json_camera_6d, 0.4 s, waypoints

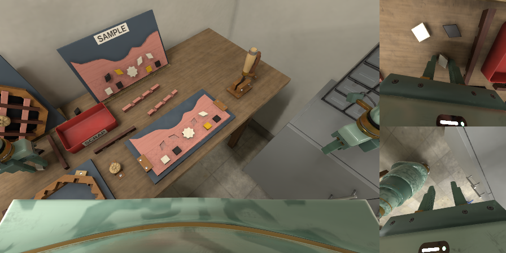R 432 64 509, 0 51 86, 95 -26 16, 38. L -517 134 575, 1 49 87, 84 -48 26, 29. Base. Head 0 60. Camera 586, 0 -50 -87
{"right": {"position": [0.432, 0.064, 0.509], "rotation": [-0.302, -0.821, 0.484, 0.953, -0.259, 0.156], "gripper": 0.038}, "left": {"position": [-0.517, 0.134, 0.575], "rotation": [-0.545, -0.728, 0.415, 0.838, -0.478, 0.262], "gripper": 0.029}, "base": [0.000, 0.000, 0.000], "head": [0.000, 1.051]}

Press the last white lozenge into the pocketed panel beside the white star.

{"right": {"position": [0.431, 0.064, 0.509], "rotation": [-0.293, -0.824, 0.484, 0.956, -0.251, 0.151], "gripper": 0.038}, "left": {"position": [-0.516, 0.126, 0.563], "rotation": [-0.538, -0.736, 0.412, 0.843, -0.469, 0.264], "gripper": 0.000}, "base": [0.000, 0.000, -0.001], "head": [0.000, 1.051]}
